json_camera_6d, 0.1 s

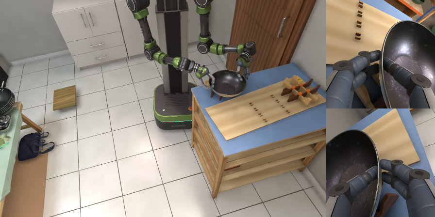R 313 -139 1488, 51 86 -2, -83 50 24, 0, tips 0 -8 145, 12 6 146, -12 5 146. L 529 -194 1511, -3 100 -8, -90 -6 -42, 0, tips 0 7 145, 12 -6 147, -12 -6 146. Base. Camera 1206, -8 -64 -76
{"right": {"position": [0.313, -0.139, 1.488], "rotation": [-0.223, 0.104, -0.969, -0.832, 0.498, 0.244], "gripper": 0.000, "thumb": [0.000, -0.008, 0.145], "index": [0.012, 0.006, 0.146], "middle": [-0.012, 0.005, 0.146]}, "left": {"position": [0.529, -0.194, 1.511], "rotation": [0.426, -0.057, -0.903, -0.904, -0.064, -0.423], "gripper": 0.000, "thumb": [0.000, 0.007, 0.145], "index": [0.012, -0.006, 0.147], "middle": [-0.012, -0.006, 0.146]}, "base": [0.000, 0.000, 0.000]}

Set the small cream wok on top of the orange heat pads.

{"right": {"position": [0.306, -0.182, 1.526], "rotation": [-0.222, 0.103, -0.970, -0.832, 0.499, 0.243], "gripper": 0.000, "thumb": [0.000, 0.017, 0.130], "index": [0.012, -0.011, 0.137], "middle": [-0.012, -0.014, 0.136]}, "left": {"position": [0.525, -0.237, 1.548], "rotation": [0.425, -0.056, -0.904, -0.905, -0.064, -0.421], "gripper": 0.000, "thumb": [0.000, -0.018, 0.130], "index": [0.012, 0.016, 0.135], "middle": [-0.012, 0.011, 0.137]}, "base": [0.000, 0.000, 0.000]}
